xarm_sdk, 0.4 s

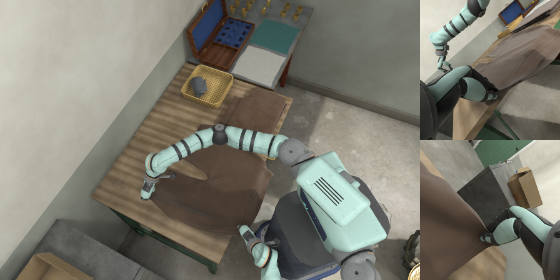R 699 -326 916, 15 -15 -98, 72 70 0, 0, tips 13 28 105, 18 41 105, 3 40 106. L 356 -72 847, -3 -32 -95, -37 88 -29, 0, tips 11 -34 105, 18 -41 105, 3 -43 106. Base. Camera 529 197 2148, -12 -49 -86, -95 32 -5
right.set_servo_cartesian([699.1, -326.0, 915.7, 180.0, 12.0, 134.1])
right.set_gripper_position(0)
right.move_thumb(13.1, 28.1, 105.2)
right.move_index(17.7, 41.0, 105.2)
right.move_middle(3.1, 40.0, 106.0)
left.set_servo_cartesian([356.0, -72.2, 846.9, -162.9, -8.2, -159.9])
left.set_gripper_position(0)
left.move_thumb(10.7, -34.0, 105.2)
left.move_index(18.2, -40.9, 105.1)
left.move_middle(3.5, -42.9, 106.3)
base.move(0.0, 0.0, 0.0)

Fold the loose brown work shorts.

right.set_servo_cartesian([687.9, -336.9, 939.7, 179.9, 12.1, 134.1])
right.move_thumb(17.2, 64.6, 86.1)
right.move_index(14.8, 18.1, 92.2)
right.move_middle(4.6, 27.9, 98.5)
left.set_servo_cartesian([353.1, -75.0, 858.7, -165.2, 1.0, -166.9])
left.move_thumb(17.9, -70.4, 84.8)
left.move_index(14.2, -18.1, 91.5)
left.move_middle(4.4, -29.0, 98.0)
base.move(0.1, 0.0, 0.0)
